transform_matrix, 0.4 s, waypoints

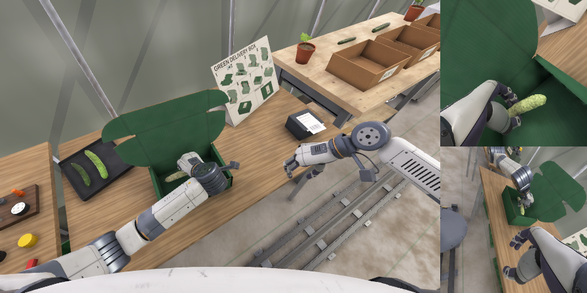R 422 -258 953, -2 -1 -100, 19 98 -1, 44, tips 15 17 124, 24 76 125, 7 77 125, -10 40 66, -22 39 60. L 491 113 861, 12 29 -95, -87 -44 -24, 21, tips 14 -28 124, 23 -62 126, 6 -65 125, -10 -43 56, -22 -42 51. Base. Head 0 53. Camera 125 0 1491, 61 0 -79, 0 -100 0
right matrix: -0.981 0.191 -0.017 0.422 0.191 0.981 -0.007 -0.258 0.016 -0.010 -1.000 0.953; gripper: 0.044; thumb: 0.015 0.017 0.124; index: 0.024 0.076 0.125; middle: 0.007 0.077 0.125; ring: -0.010 0.040 0.066; little: -0.022 0.039 0.060
left matrix: 0.486 -0.866 0.118 0.491 -0.850 -0.437 0.293 0.113 -0.202 -0.243 -0.949 0.861; gripper: 0.021; thumb: 0.014 -0.028 0.124; index: 0.023 -0.062 0.126; middle: 0.006 -0.065 0.125; ring: -0.010 -0.043 0.056; little: -0.022 -0.042 0.051
base: 0.000 0.000 0.000
head: -0.001 0.918

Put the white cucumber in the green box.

right matrix: -0.981 0.191 -0.017 0.422 0.191 0.981 -0.007 -0.258 0.015 -0.010 -1.000 0.953; thumb: 0.015 0.018 0.124; index: 0.024 0.077 0.125; ring: -0.010 0.041 0.066; little: -0.021 0.039 0.059
left matrix: 0.485 -0.866 0.119 0.497 -0.851 -0.437 0.290 0.117 -0.199 -0.242 -0.950 0.824; gripper: 0.007; thumb: 0.015 -0.041 0.120; index: 0.022 -0.057 0.123; middle: 0.006 -0.059 0.123; little: -0.021 -0.041 0.051
head: 0.011 0.916
